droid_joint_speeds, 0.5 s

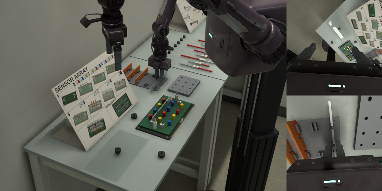R joints 17 96 -90 99 -17 -3 46, 155 -528 886, 0 0 -100, -70 71 0, 12. L joints 131 1 -117 74 -78 46 159, 512 -12 1336, 0 0 -100, 0 -100 0, 110. Torso joints 934. Base. Camera 764 1111 1967, -25 -79 -56, -95 30 0

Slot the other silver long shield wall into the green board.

[0.00, 0.00, 0.00, 0.00, 0.00, 0.00, -0.02, 1.00, 0.00, 0.00, 0.00, 0.00, 0.00, 0.00, 0.00, 0.00, 0.000, 0.000, 0.000, 0.000]
